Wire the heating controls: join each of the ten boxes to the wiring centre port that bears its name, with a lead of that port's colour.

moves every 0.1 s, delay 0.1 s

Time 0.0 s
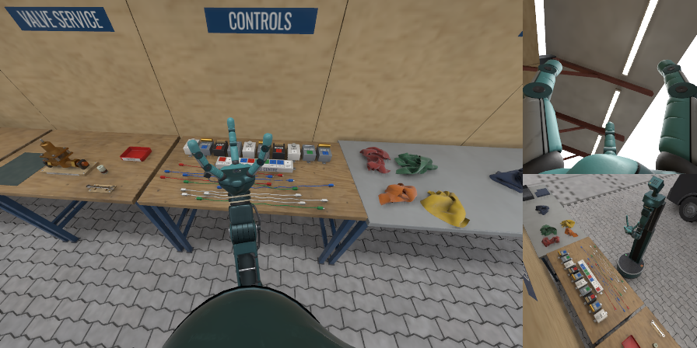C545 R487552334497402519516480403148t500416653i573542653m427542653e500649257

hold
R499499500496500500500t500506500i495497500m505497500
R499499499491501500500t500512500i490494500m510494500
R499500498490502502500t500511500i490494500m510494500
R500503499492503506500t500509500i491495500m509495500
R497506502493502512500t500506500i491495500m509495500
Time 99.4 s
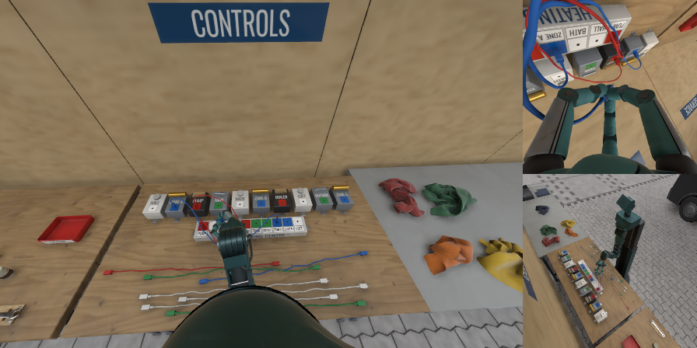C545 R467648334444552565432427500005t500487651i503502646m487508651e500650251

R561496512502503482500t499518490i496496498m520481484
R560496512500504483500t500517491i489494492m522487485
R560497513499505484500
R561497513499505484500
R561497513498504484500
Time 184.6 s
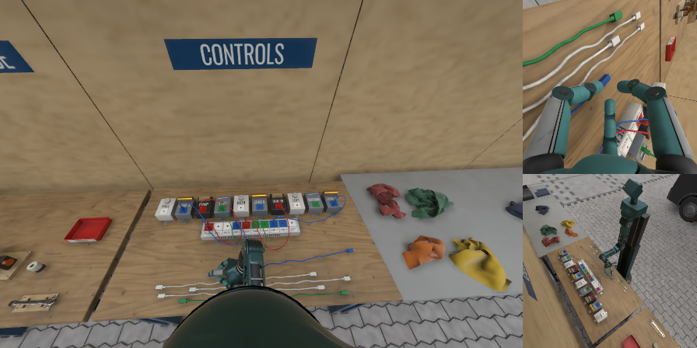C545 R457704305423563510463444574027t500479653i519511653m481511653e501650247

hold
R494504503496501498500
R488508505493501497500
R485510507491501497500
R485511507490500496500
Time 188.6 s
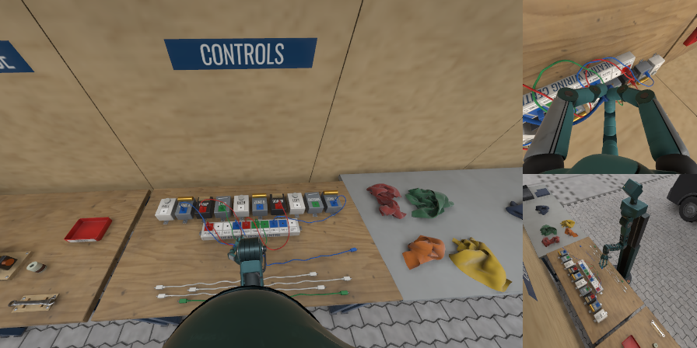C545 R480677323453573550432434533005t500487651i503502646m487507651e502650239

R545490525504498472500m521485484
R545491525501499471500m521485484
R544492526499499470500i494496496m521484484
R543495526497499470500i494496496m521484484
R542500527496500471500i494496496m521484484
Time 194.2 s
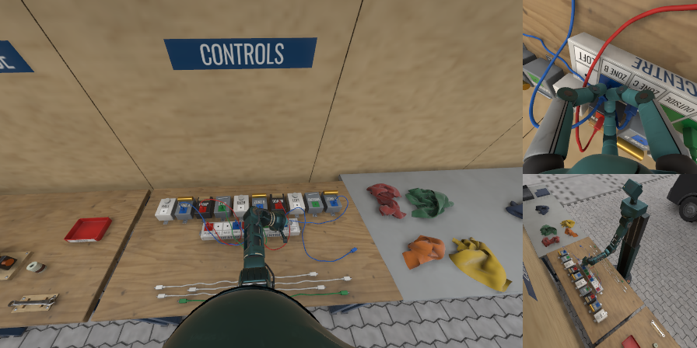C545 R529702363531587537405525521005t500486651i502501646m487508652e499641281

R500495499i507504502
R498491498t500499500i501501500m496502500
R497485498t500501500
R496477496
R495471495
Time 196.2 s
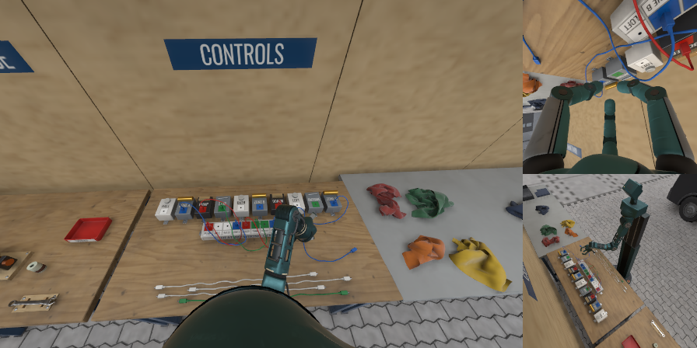C545 R556675348541570559468451581027t500478652i519511652m481511652e509646268

R524507489519528514500
R524507490518528514500
R524508490518528514500
R524508491518528514500
R523509491517528514500
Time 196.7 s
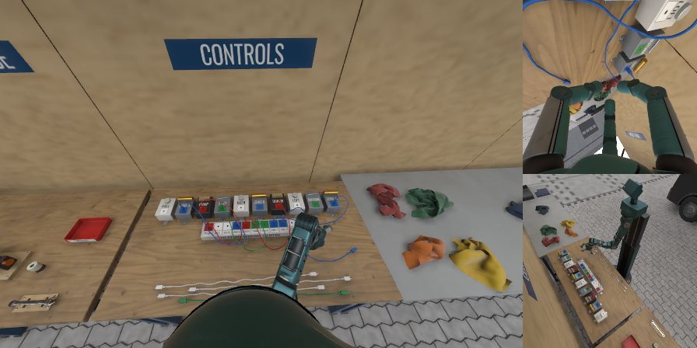C545 R569679343553563557521425563027t500478652i519511652m481511652e512647265

R523509491517528514500
R523510491518528514500
R523510492518528514500
R523511492518528515500
R523511492518528514500
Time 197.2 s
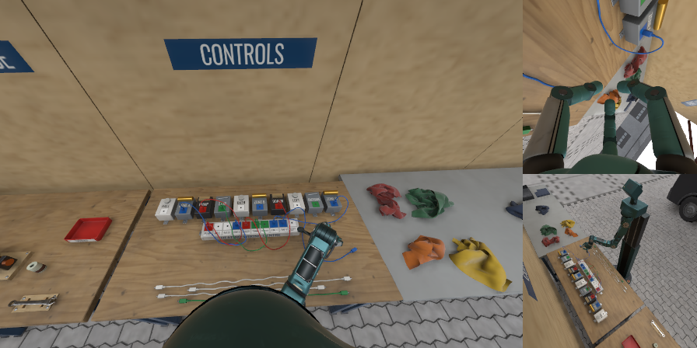C545 R581684338564561546562423517027t500478652i519511652m481511652e516647263

R523512492518528514500
R522514493518528514500
R523515493518528514500
R525519493517528515500
R527522493516526514500
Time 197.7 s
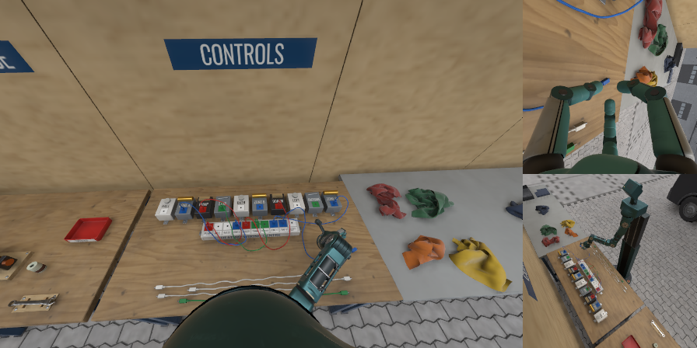C545 R593690334568566533573445460027t500478652i519511652m481511652e520646262

R527525494512519509500
R523525495506510505500
R516517497502504502500
R508509498
R503503499
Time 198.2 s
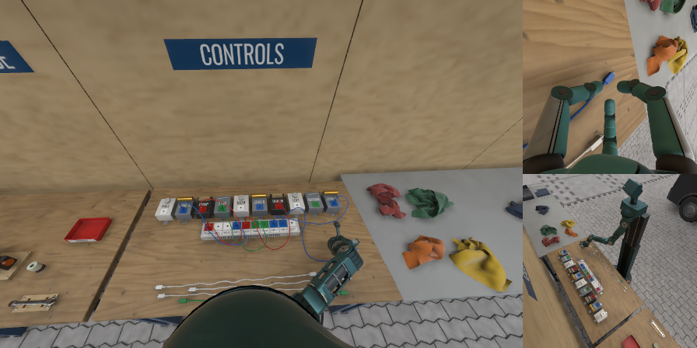C545 R605702331565571525565465432027t500478652i519511652m481511652e527643264

R500500500500499499500
hold
hold
hold
hold
R514511504500496500500
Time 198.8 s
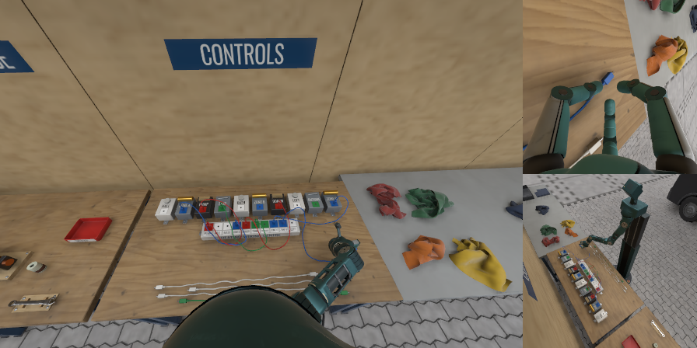C545 R606703331566571526565464433027t500478652i519511652m481511652e528643265

R526521507500492501500
R526523507
R516519505
R507515503500499500500
R503509501t500502500i498499500m502499500
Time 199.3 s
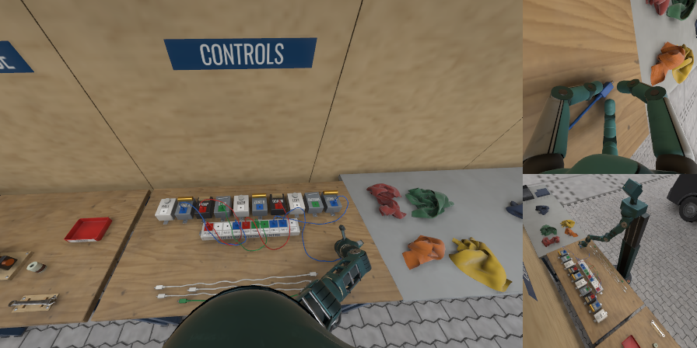C545 R614711334563571530569465437027t500478652i519511652m481511652e540636271

R500506500t500504500i496498500m504498500
Rt500503501
R500507499t500503501i496498500m503498500
R500509499t500500501i497498499m502499499
Rt500503498i491495495m508496496
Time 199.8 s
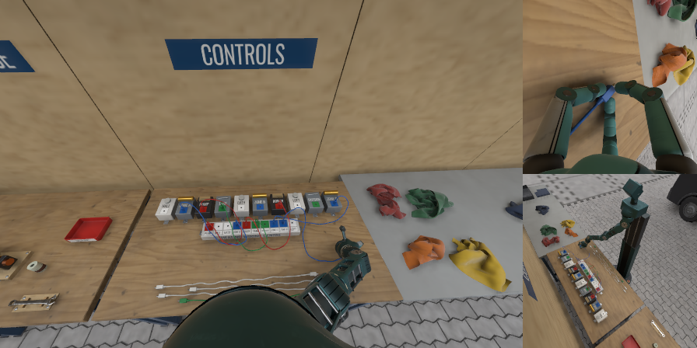C545 R616713335564570531570465438017t500485651i515509652m485509652e545632274

Rt500508496i487492492m513492493
R498504499t500509495i487493492m514492492
R498496499i492495496m514492493
R497485498t500509496i494496497
R494473497i496498498
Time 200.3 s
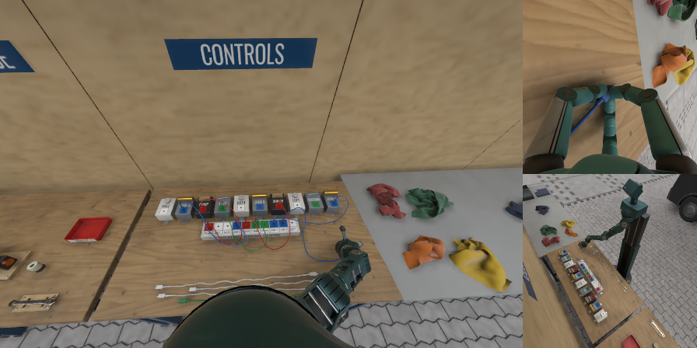C545 R616713335564571531570465438007t500486650i506503647m487508651e544633273

R492473496t500506497i502501501m509494495
R494484497t500507497m510493495
Rt500506497i503501502m509494495
Ri501500501m509493495
Rm508493495
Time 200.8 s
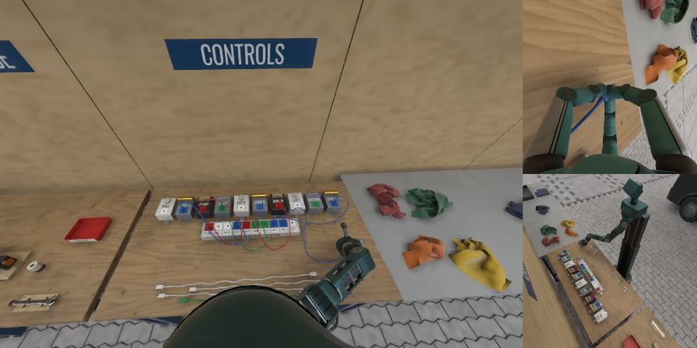C545 R614704334563571531570465438008t500485651i506503648m487508651e538638269

Ri500499500m508493495
Ri500499500m508493495
R496494501500501501500t500510495i496497497m512490492
R491485504501501503500i495496496m513490491
R484472508501502506500t500512494i494495496m514489491
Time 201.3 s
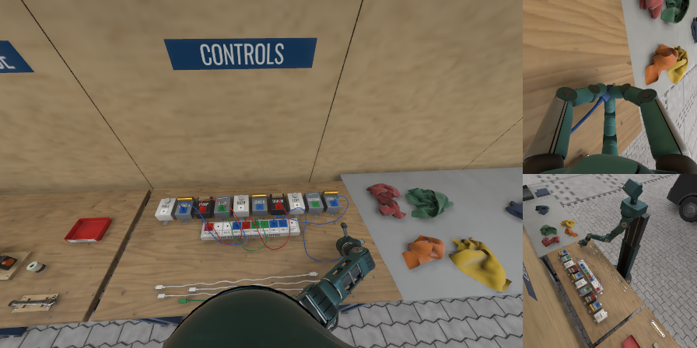C545 R613703334563571531570465437008t500486651i506504648m487508651e537639269

R475460510501504511500i496496498m514489491
R467452514501507516500t500513494i496496498m515488490
R461453516501508519500t500514493i495495497m518486488
R456460518501508521500t500516491i493494495m520485486
R451467519500508522500t500517490i492494494m521484485
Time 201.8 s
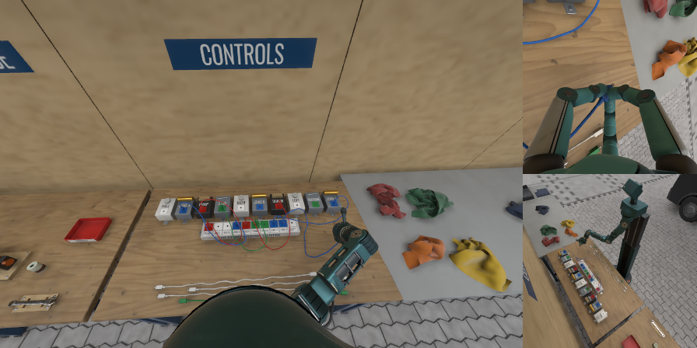C545 R599684339549583527570481431006t500486651i504502647m487507651e532640270

R447474521499508522500i492494495m520484485
R445481522499509522500i493494495m520484485
R443488522499509522500i493494496m520483485
R442491521498509523500t499515492i497496497m517485487
R443492521498508522500t499516491i495495496m519483485
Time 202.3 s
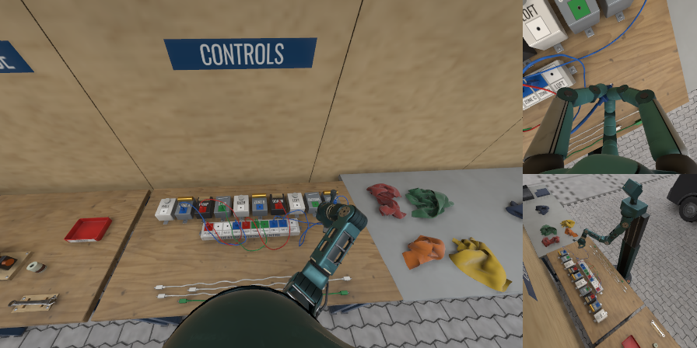C545 R571672349519596521561505421005t500486651i503502647m487507651e530639276

R443493522498508522500t499515492i497496497m517484487
R443494522498509522500t499516491i495495496m519483485
R443494522498509522500t499517490i494494496m520482484
R443495523498509522500t499518490i494495496m520482484
R443496525497509522500t499518490i495495496m520482484
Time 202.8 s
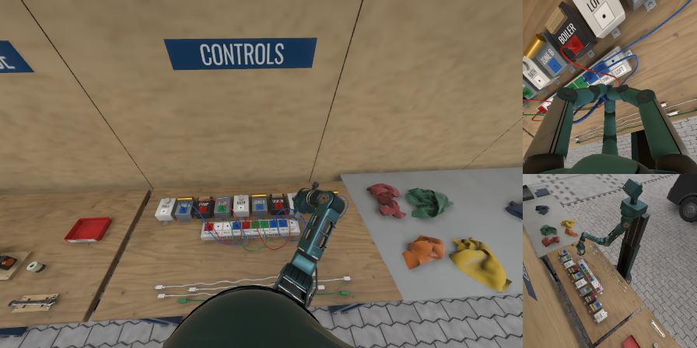C545 R541669360484597517543522412005t500486651i503502646m487507651e525638282

R445502527497509521500t499518490i495495497m520481484
R448510530497510520500t499518490i495495497m520481484
R456521532497510517500t499518490i496495497m520481484
R467531533498510514500t499518490i496495497m520481484
R479537531499508509500t499518489i496495497m520481483
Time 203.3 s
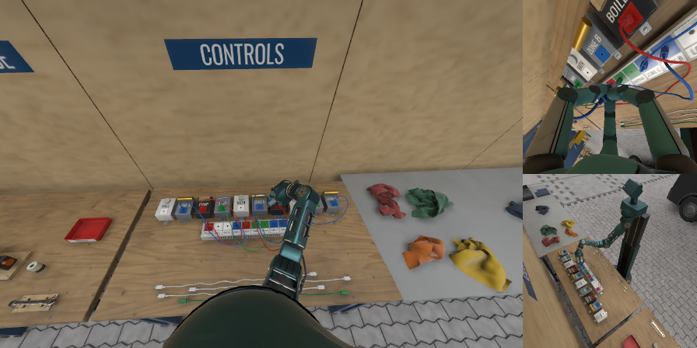C545 R513672374454587516519527406005t500486651i503502647m487507651e519636288

R490536527499505504500t499518489i497495497m520481483
R498530521500502501500t499518489i497496497m520480483
R501524515t499518490i497496498m520480483
R501516510t499517490i497496498m520480483
R501509506t499517491i498496499m520480483
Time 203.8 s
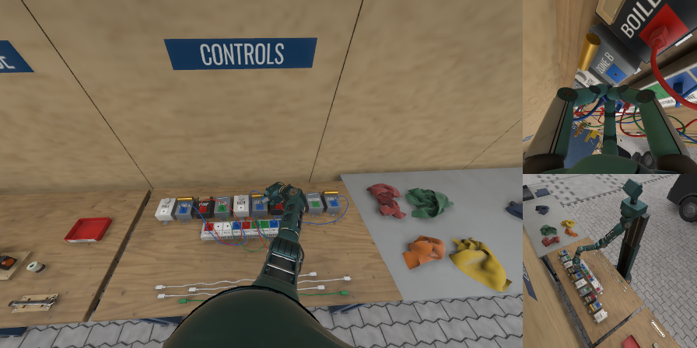C545 R507688386447583518509526404005t500486651i503502647m487507651e519628298

Rt499515492i501498501m517481486
Rt499512494i505500503m514484489
R500500500t499514493i505500503m514484489
Rt499514493i504499502m514484489
Rt499514493i501497500m514484489
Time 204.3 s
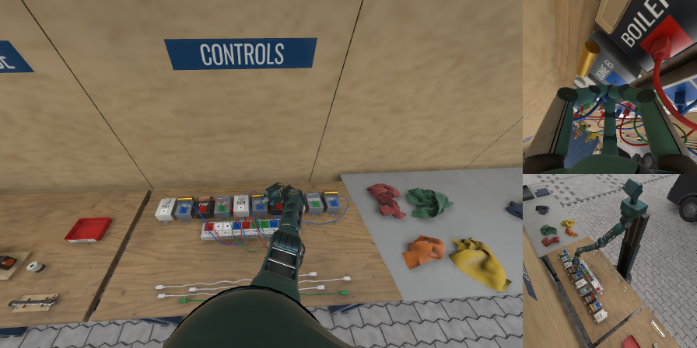C545 R507690388448583518509527404007t500486651i506503649m487507651e520626301

Rt499514492i500497499m514485489
Rt499512494i502497500m512487492
Rt499513493i499496498m514486490
Rt499513493i499496499m514486490
Rt499508496i505499501m509490494
Rt499509495i504499501m510489493
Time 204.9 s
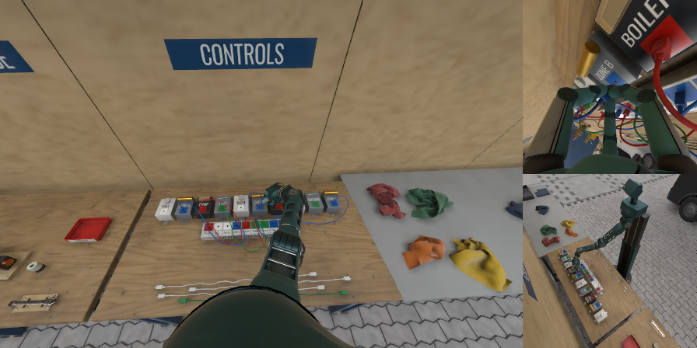C545 R507690388448583518509527404007t500486651i506503649m487507651e520626301

R500501500t499512494i500496499m513487491
R499506499502500504500t499508496i496497497m510490493
R499511498504499508500m510490493
R498511498503499507500t499508496i501501500m509490494
R496508499t500509496i495497497m512493493
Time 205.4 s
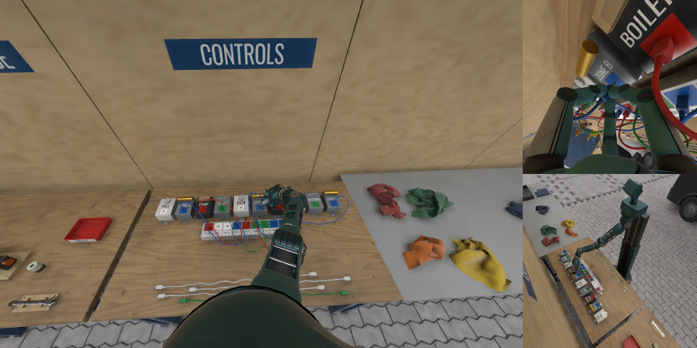C545 R507692388443580520509530405007t500486651i505503648m487508651e522624303

R494506498t500511495i493496496m515491492
R493505498t500512494i492495495m516491491
R494504498
R495503499
R497503499
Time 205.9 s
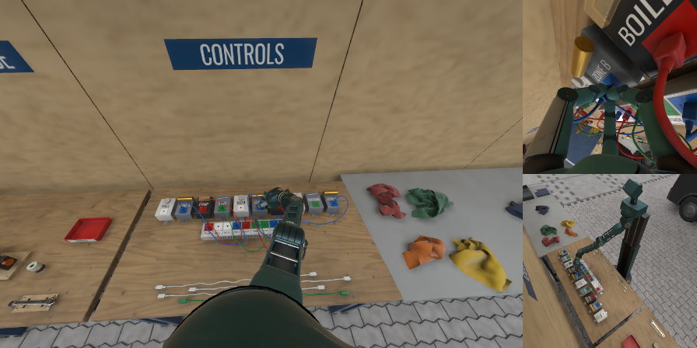C545 R504695387441578520508531405005t500486651i503502647m487507652e522621305

R498503500
R498505500t500514493i493496495m519489488e504483513
R499505499500501500500t500516492i491495494m521488487e507471522
R499505498t500518491i489494493m523487485e506476517
Re502490507
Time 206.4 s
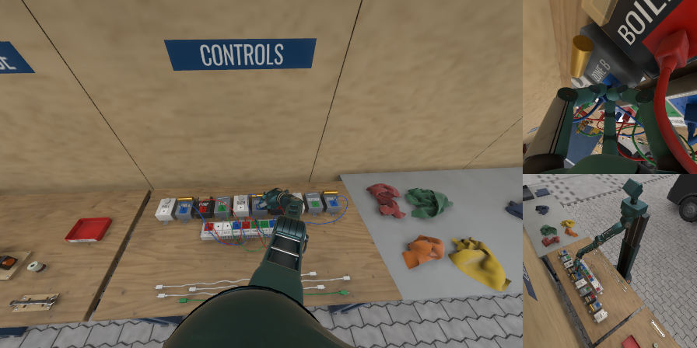C545 R503696388441578521507532405005t500486651i503501646m487507651e523616310

Ri489493492
hold
R498504500499499498500t500521488i485491489m526485481
R498505501497499494500t500526483i480488482m532482474
R498506502497499493500i479488482
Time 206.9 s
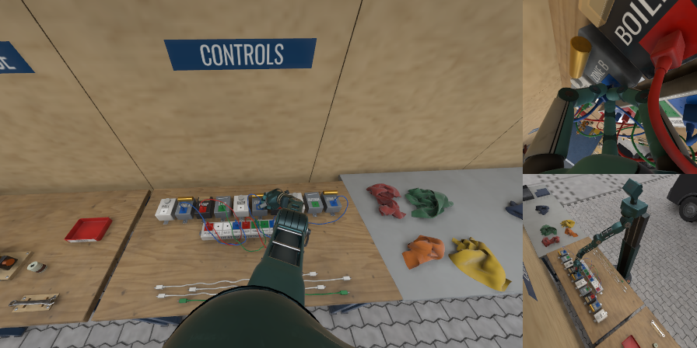C545 R504697387442578521507531405004t500486652i502501646m487507651e523613312

R497507502497499494500t500526483m533481473
R498508502498500495500
R497509501
R497511501499500498500
R497513500
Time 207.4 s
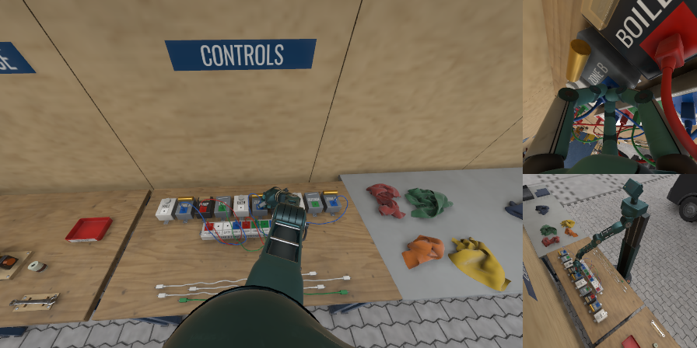C545 R504697389448584518511528404003t500487651i501501645m487507651e522610316

R497514500
Re496511493
R497513500
hold
R497512500499501498500
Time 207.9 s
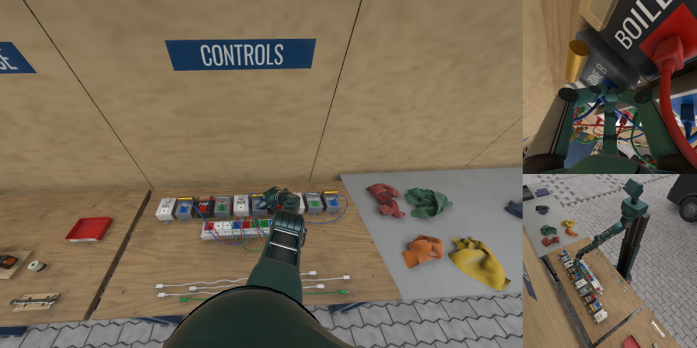C545 R504697389448583518511528405002t500487651i500500644m487507651e521614313

Re496504497
hold
hold
R498508500500501502500
R499507500501501503500t500525484i483490485m532481474
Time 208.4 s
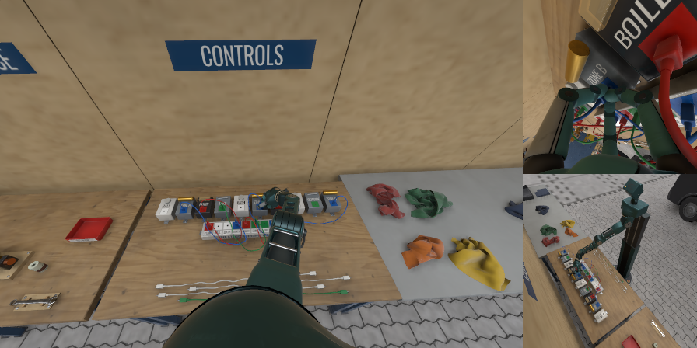C545 R504698389448583519511528405002t500487651i500500644m487507651e521614313

hold
R498506500
Rm531482475
hold
Rt500519489i487492490m525486483
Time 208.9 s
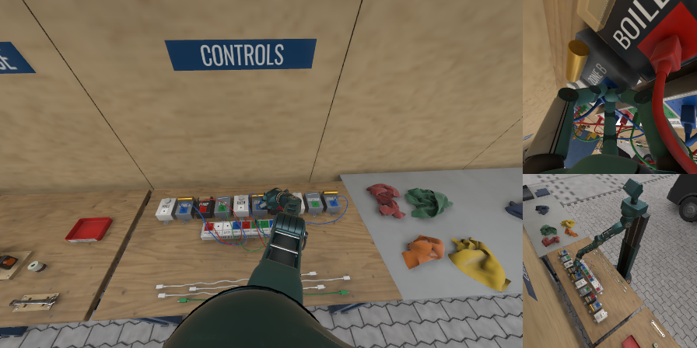C545 R504698388445581520509529405002t500487651i500500644m487507651e522616311

R498505501t500507497i495497497m509495496e496515490
R498503500499500499500t500499500i501500500m500500501e492526480
R496500500498499496500t500499500i501501500m499500500e488529478
R494496500497500493500t500498499i502501500m499501499e486524481
R494493501497500491500t500498499i503502500m499501499e486516486
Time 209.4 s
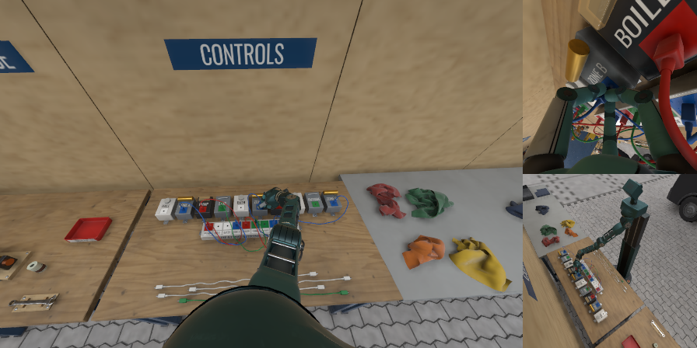C545 R504697387448584518511527404006t500484652i501500644m485508652e520623304

R494490501497500491500
R495489501497499491500t500499500i501501500m499501500
R495490501497500491500
R495491501496500491500m501500500
R495492501496500492500t500501500
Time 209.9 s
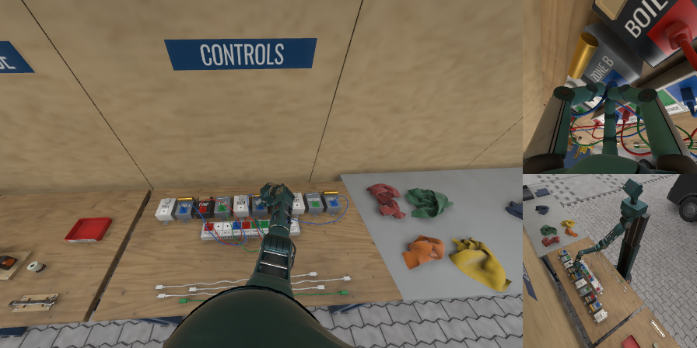C545 R502693388462592513515520403011t500483651i505503646m484509651e514628300

R497494502498500495500i498499499
Rt500500501i501501500
hold
hold
R500499500i502501502m499500501
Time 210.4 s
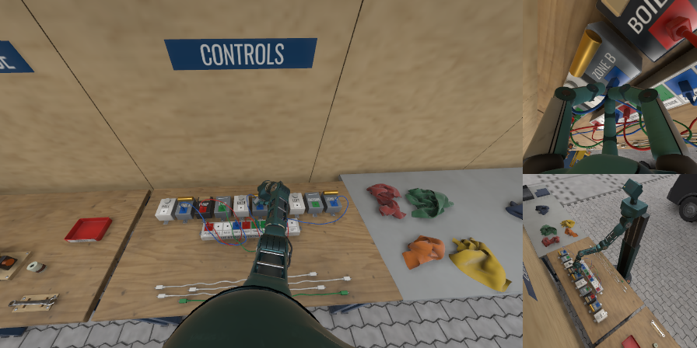C545 R501691388468594511516516403011t500483652i505503646m485509651e511629300

R499498500501499500500t500499500i505503503
Rt500498500i507504504m499501500
R498500500i508505504m499501500
Ri507504503
Rt500504501i501501503m503498501
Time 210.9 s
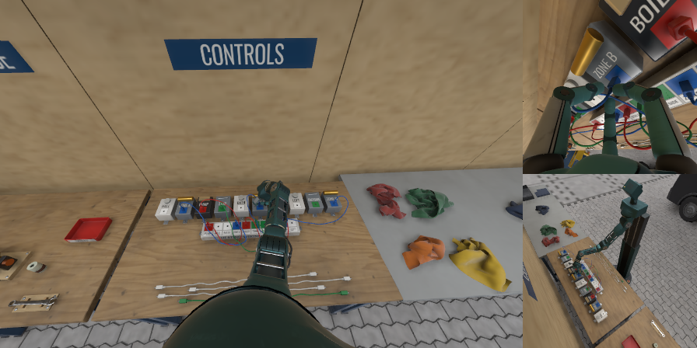C545 R500691388468594511517517403019t500481652i513508650m484509652e511629300

hold
Rt500505500m504498500
Rt500506499i496498500m505497499
Rt500506500i496497500m505497500
Ri495497500
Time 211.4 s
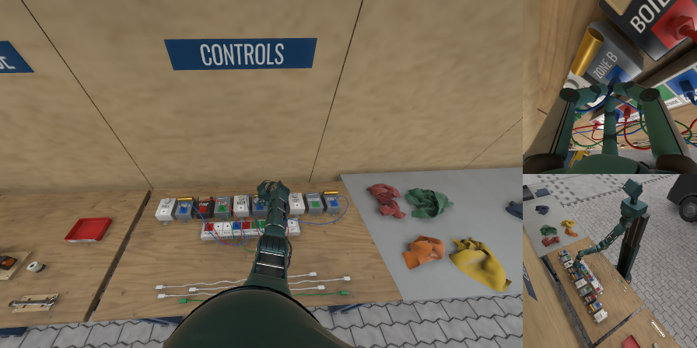C545 R500691388468594511517517403012t500487652i513508653m488507653e511629300

Rt500500501i500500499m504498500
Rt500502499i498499499m502499499
Rt500508496i490495495m509495495
Rt500509496i489494495m509495494
Rt500509496i489494495m510494494
Rt500509496i489493494m511494494
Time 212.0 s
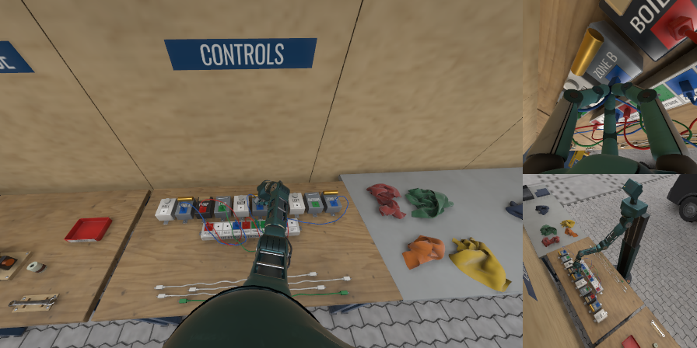C545 R500690388468594511517517403005t500490653i510506652m491505653e511629300

R500501500t500510495i488493493m512493493
R503501499t500511494i487492492m513492492
R505502499t500512494i486492492m514492491
R503503499t500512493i485491491m515491490
R501504499t500513493i485491490m516491489
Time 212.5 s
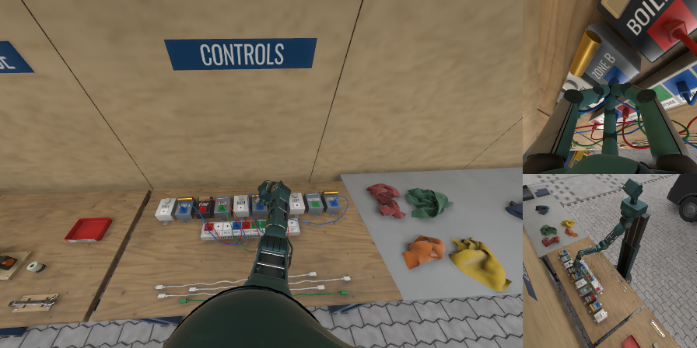C545 R502691388468594511517517403003t500491653i509505652m491505653e512629300

Rt500514492i484491489m517490488
R499504500t500515492i483490489m518489488
Ri482490488m519489487
Rt500516491i481489487m520488486
hold
R498506500t500518490i479488485m522487484
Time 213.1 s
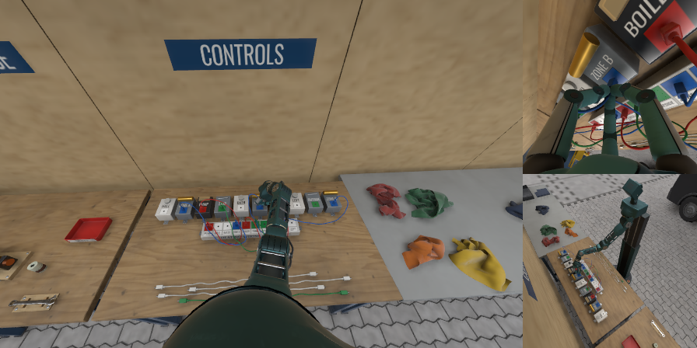C545 R502691388468594511517518403003t500491652i508505652m491505652e512629300

R498508500
R497509500t500519489i478487484m524486483
R497511499t500520488i477487483m525486482
R497513499t500521487i476486481m526485480
R497514499
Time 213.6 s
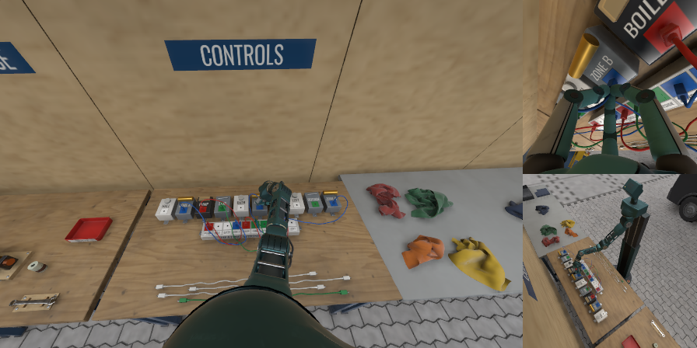C545 R502691389468594512516518403002t500491652i508505652m491505652e512628301

R497514499t500522486i474485480m527484478
Rt500523486i474485479m528484478
Rt500524485i473484478m529483476
Rt500524484i472484477m530483475
R498510499t500525484i471483476m531482474
R499506500
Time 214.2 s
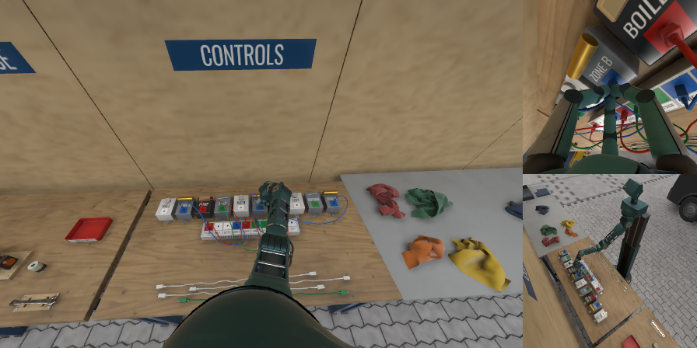C545 R502692389468594512516518403002t500491652i508504651m491505652e512628302

R500502500500500500500t500525483i471483475
R500501500t500516489i481489484m521488483
R500499500t500499497i498499496m503498495
R500498500t500488500i510506500m491505500
R500497500t500487501i512507501m489506501
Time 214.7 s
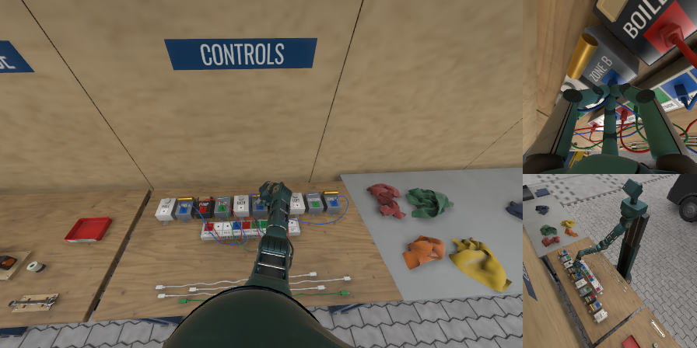C545 R503692387468594512517518403003t500490651i508505651m491505651e512629299

R501495500t500488502i512507503m488507502
R501494499t500496501i505503502m495503501
R501489499
R502483499m501499500
R504476499t500501500
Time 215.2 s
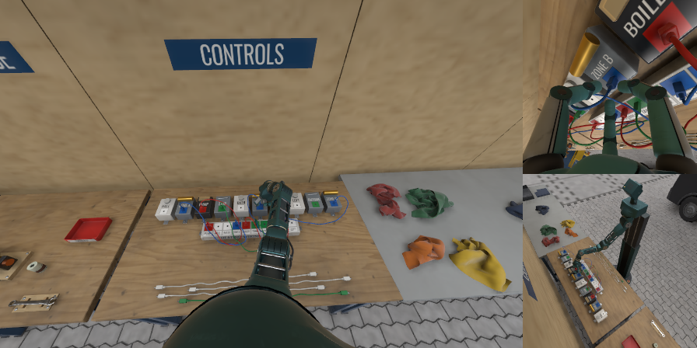C545 R503689387468594512516518403029t500477652i519511653m480511652e512630299

R505471498
R506467498
R507467494500499499500
R512477482500499497500
R516490467499498494500
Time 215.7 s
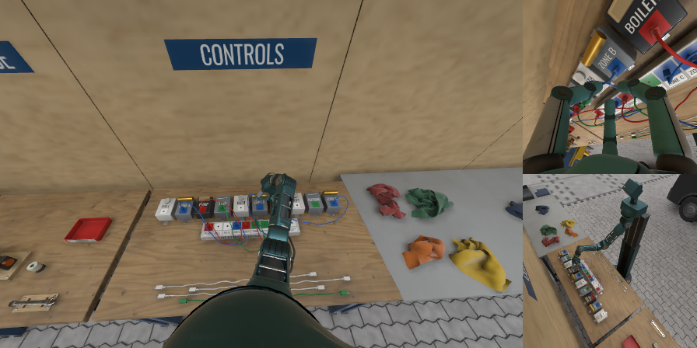C545 R505674386468594512517519403027t500478652i519511653m481511652e513631297

R521499454499496487500
R524503447499494480500
R525507442499493475500
R525511442498492473500
R525515442497492472500
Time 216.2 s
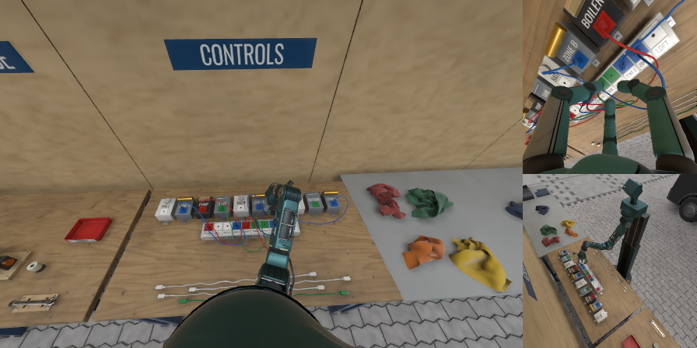C545 R517673364492599511528513405027t500478652i519511653m481511652e511641281

R526517443496492472500
R526519444496492472500
R526520445495492473500
R526524446495492473500
R527527448494492474500
